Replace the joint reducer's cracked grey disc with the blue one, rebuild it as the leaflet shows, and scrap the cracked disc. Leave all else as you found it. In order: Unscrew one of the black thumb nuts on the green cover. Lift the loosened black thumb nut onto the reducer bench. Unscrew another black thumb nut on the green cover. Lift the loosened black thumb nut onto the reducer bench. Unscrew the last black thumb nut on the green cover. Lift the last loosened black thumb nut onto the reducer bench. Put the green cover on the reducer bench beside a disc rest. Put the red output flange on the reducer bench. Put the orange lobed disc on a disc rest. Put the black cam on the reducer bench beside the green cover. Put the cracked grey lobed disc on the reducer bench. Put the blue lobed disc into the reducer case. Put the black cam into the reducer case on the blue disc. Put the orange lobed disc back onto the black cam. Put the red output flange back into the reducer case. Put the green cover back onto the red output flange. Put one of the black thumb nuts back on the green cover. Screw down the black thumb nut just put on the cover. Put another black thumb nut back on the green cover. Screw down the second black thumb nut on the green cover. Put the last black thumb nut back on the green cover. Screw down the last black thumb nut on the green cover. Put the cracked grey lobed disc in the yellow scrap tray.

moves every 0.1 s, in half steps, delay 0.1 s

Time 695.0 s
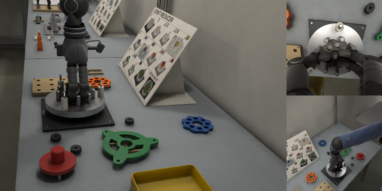C525 R453596457501600500533500406024t500476659i515521660m485522660e405476363

Rt500499500i500499500m500501501
Rt500503499i500499499m500501500
Rt500504499i500498499m500500499
Rt500502499
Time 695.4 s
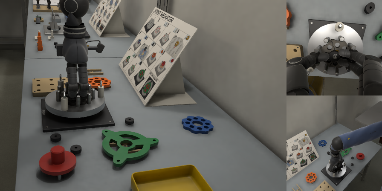C525 R453596457501600501533500406024t500475658i515521660m485522660e405476363

Rt500502500
hold
R498494501
R498490501i500498500
R498486501m500498500
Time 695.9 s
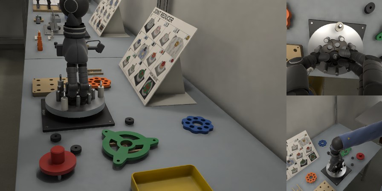C525 R453596457501600501533500406024t500475659i515521660m485521660e405476363

R496482500t500502499i500497499
R496480500
R498478501t500503499
R498472501
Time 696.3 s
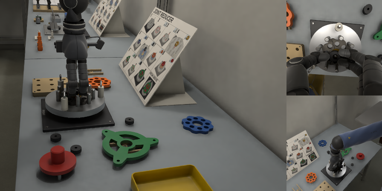C525 R453592457501600501533500406023t500475659i515521660m485521660e403475363

R498462501
R496458502
R496456502
R497466499
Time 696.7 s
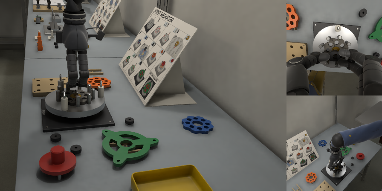C525 R453585457501600501534500406023t500476659i515521660m485521660e399471363

R497484499
hold
hold
hold
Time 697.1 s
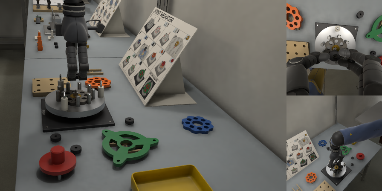C525 R453582457501600501534500406023t500476659i515521660m485521660e398470363

R511492499
R529490494500502500500
R554492490500504500500
R577496487500504500500
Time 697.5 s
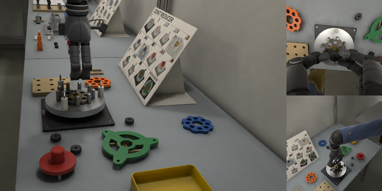C525 R458581456500600501533501405023t500476659i515521660m485521660e400470365

R594496485499504498500
R602498483499504498500i500497499
R603500482499504498500i500496498
R603508482501504497500
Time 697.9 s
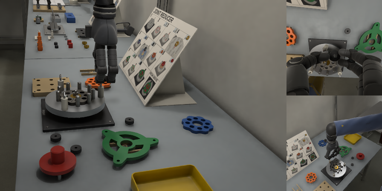C525 R479581452499600500530501404023t500476659i515521660m485521660e407469374

R597526483501504497500
R588546483498504496500
R582560484498504496500
R574568486501504497500
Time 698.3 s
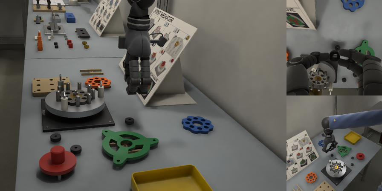C525 R501589449499600500527500404023t500476659i515521660m485521660e419473382

R564568489
R554562490500504496500e548546511
R536554495
R517546498
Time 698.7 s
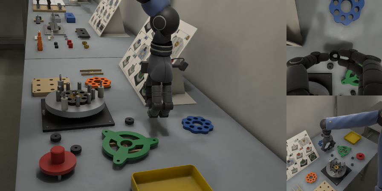C525 R515604446500600500524500403023t500476659i515521660m485521660e429481385

R504532498
R500516500
R496508502
R496504502i500497499m500499500
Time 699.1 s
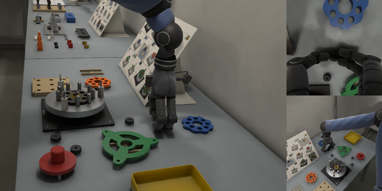C525 R517610446501600500524500403023t500476659i515521660m485521660e431483385

hold
R497498499t500502499i500498499
Rt500501500i500499500m500499500
Rt500499500i500501500m500501500
Rt500498500i500502500m500502500
Rt500496500i500504500m500504500
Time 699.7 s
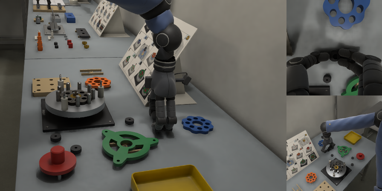C525 R516611446501600500524500403025t500475659i515522660m485522660e431484385

Rt500495500i500505500m500505500
Rt500495500i500506500m500506500
Rt500497500i500506500m500506500
Rt500499500m500505500
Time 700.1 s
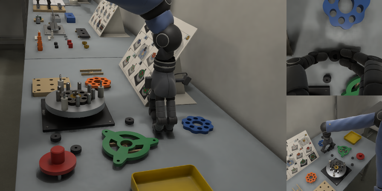C525 R516611446501600500524500403036t500469659i515527660m485527660e431484385

Rt500501500i500503500
hold
hold
hold
R498484501
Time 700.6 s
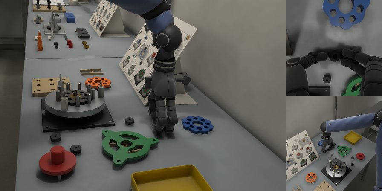C525 R516611446501600500524500403037t500470659i515530660m485530660e431484385

R496468502t500495500i500505500m500505500
R490446503t500491506i500512511m500512511
R481428503t500486514i500514516m500514516
R460418505500498500500t500488515
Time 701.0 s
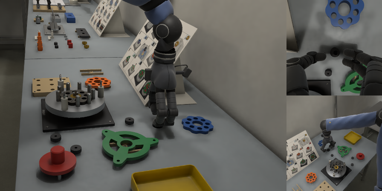C525 R515601446501600500524500403057t500462665i515541670m485541670e426479385

R438420510i500504507m500504507e458472477
R427424511501498502500
R424430510501498502500
R421436512501496502500
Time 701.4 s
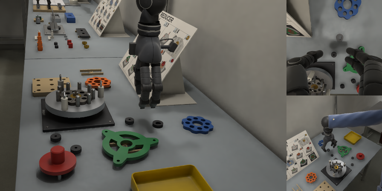C525 R500585448502600501526501403069t500454675i515545676m485545676e415472378

R414444513t500499500
R406462515499498503500t500499500
R399480514499496503500
R399492514502496504500
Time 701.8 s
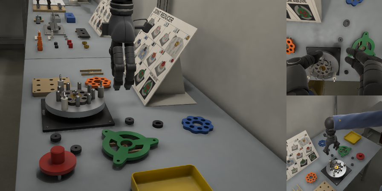C525 R480576451502600502528501404069t500453675i515545676m485545676e403468370

R399496514
R408500514502498504500
R417504514499496503500
R436510511
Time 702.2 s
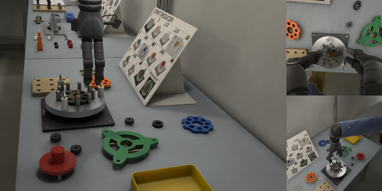C525 R460577454501600502530502405070t500453675i515545676m485545676e397470363

R452512507501498502500
R471512504
R486510503
R495506503
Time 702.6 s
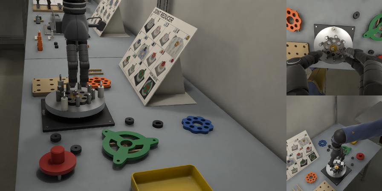C525 R454580455501600503531502405070t500453675i515545676m485545676e396472360

R496504502
hold
hold
hold
hold
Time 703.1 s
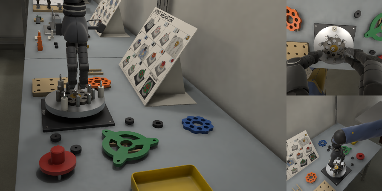C525 R454581455500600503531503405070t500453675i515545676m485545676e396472360

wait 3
R498504501
R498512501
R498522501
R498530501
R496530500
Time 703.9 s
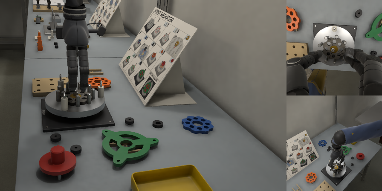C525 R454585455500600503531503405070t500453675i515545676m485545676e399474360

R497524499500500500500
R498516501
R496512502
R496508502
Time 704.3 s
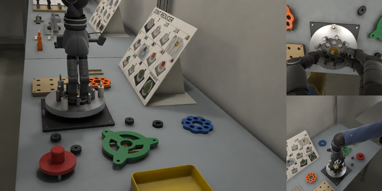C525 R454590455500600503531503405070t500453675i515545676m485545676e402476360

R498504501
R501506502501496497500
R501508502502490495500
R501510502503492496500
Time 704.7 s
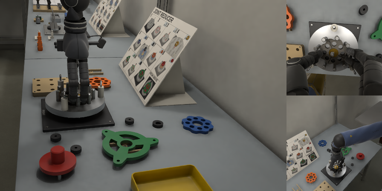C525 R454592455501600503533502406069t500453675i515545676m485545676e402477359

R501514502m500501500
R501514502
Ri500501500
Rm500502502
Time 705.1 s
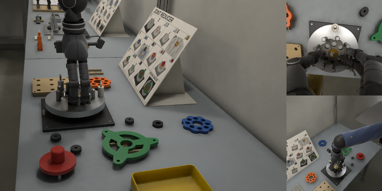C525 R454593455503600502535501406069t500453675i515545676m485544675e402477360

hold
Rt500503495i500496494m500496495
Rt500505493i500495493m500495493
Rt500505493i500494493m500495493
Rt500505494i500499501m500499500
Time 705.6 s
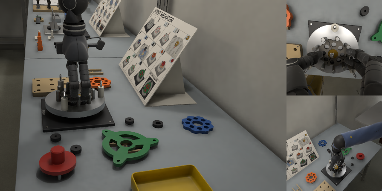C525 R454594455502600503535502406067t500454669i515544670m485543669e403478359

Rt500507500i500495501m500495501
Rt500512501i500491501m500491501
Rt500515500i500486498m500487499
R501500502t500516498
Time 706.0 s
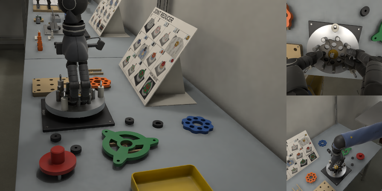C525 R454593455502600503535502406067t500455671i515544671m485544670e403478359

R501496502t500516496i500486497m500486497
R500492504
R500486504m500487497
R499478503
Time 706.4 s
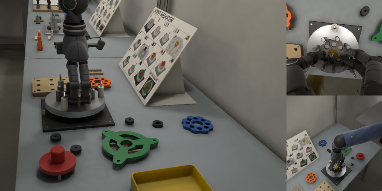C525 R454593455502600504535503406066t500455671i515544671m485543670e402478359

R499474503
R499472503
R499470503e494498497
R499468503e494498497
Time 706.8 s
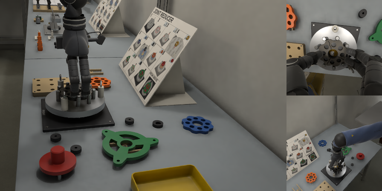C525 R455588455502600504535503406066t500455671i515544671m485543670e400476358

R498466501
R498462501
R496460500
R496464500
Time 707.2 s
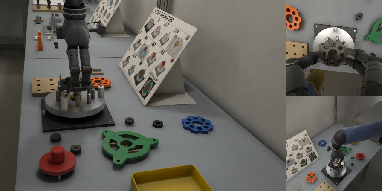C525 R455581455502600504535503407066t500455671i515544671m485543670e397473359

R496470502
R498482501
hold
hold
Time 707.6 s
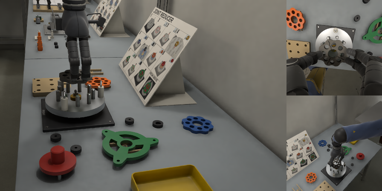C525 R454577455502600504536503407066t500455671i515544671m485543670e395472359

hold
R509494495500504500500
R524490490500508500500
R547492478500512500500
R567494469500512500500
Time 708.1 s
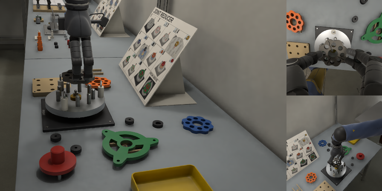C525 R459576454502600504532503405066t500455671i515544671m485543670e396472360

R583496464499512498500
R590496460499512498500
R591498457499512498500
R592502456499514498500
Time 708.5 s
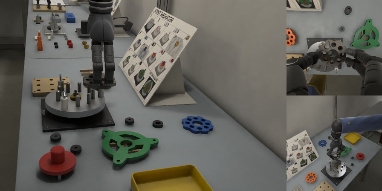C525 R478576445501600504523504403066t500455671i515544671m485543670e401472363

R593510458499516498500
R590518460498514496500
R587524459498514496500
R589528458498514496500
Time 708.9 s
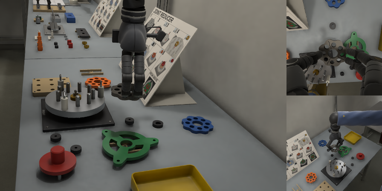C525 R498580435502600503512503401066t500455671i515544671m485543670e409474369

R589532458498514496500
R588532461499514498500
R588532461501514497500e555536523
R588530461500514496500e555538523
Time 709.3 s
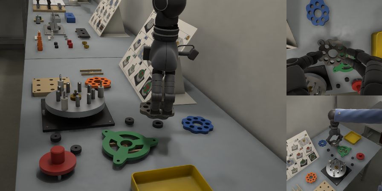C525 R519588426501600503501503400066t500455671i515544671m485543670e420479375

R587532459498514496500e558536533
R585532460498512496500
R576532465498510496500
R564532471501510497500
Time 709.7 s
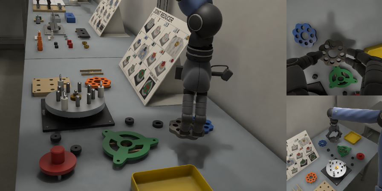C525 R538596417502600502491503400066t500455671i515544671m485543670e432485384

R543534482501508497500
R521536489
R505526497
R500512500
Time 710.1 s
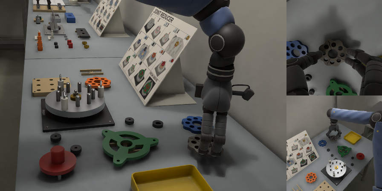C525 R546604413502600503486503401066t500455671i515544671m485543670e437490386

R498504501
R496502502
hold
Rt500513497i500490498m500491498
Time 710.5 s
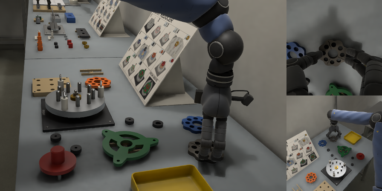C525 R547606413503600502487503401066t500455671i515544671m485543670e437491385

R498494501t500504499i500497499m500497499
R498490501t500499501i500501501m500501501
R496486500t500498504i500503504m500503504
R496484500t500496506i500504506m500503505
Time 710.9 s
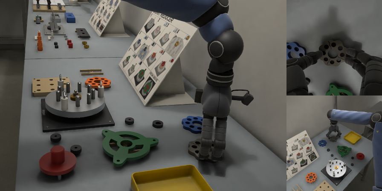C525 R547605413503600502487503401068t500454672i515545672m485544671e436491385

R498480501i500504506m500504507
R498478501i500501503
R496484502
Rt500501500m500499501
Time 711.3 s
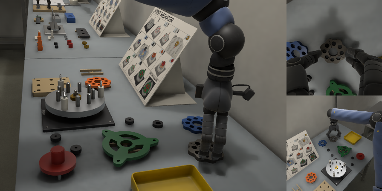C525 R546602413503600503487503401076t500450677i515548678m485549678e436489386

Rm500499500
hold
R498494501t500503498i500497499m500497498
R498492513498496501500t500504500i500495500m500497500
R498490526498492501500t500502498i500498499m500498498
R498484548498490501500i500499499
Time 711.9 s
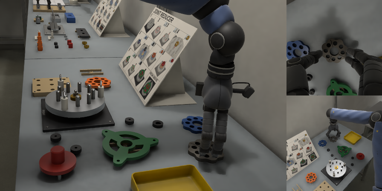C525 R547601416503600502490502401069t500454676i515545677m485545677e436488389

R497480567498490501500e520496546
R496476583498490501500e521494554
R497476590498488501500e522492563
R499478584498488501500e522492563
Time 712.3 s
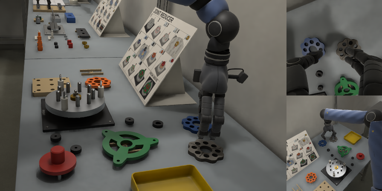C525 R547597433502600500498500400069t500454675i515545676m485545676e439484400

R498484573498490501500e521496557
R497492558498494501500e519502544
R497496547500496500500
R498502526
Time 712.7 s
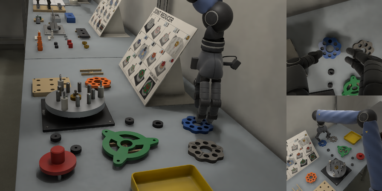C525 R547595447501600499503498400069t500454675i515545676m485545676e441482410

R498504510
R497504504
R496502502
hold
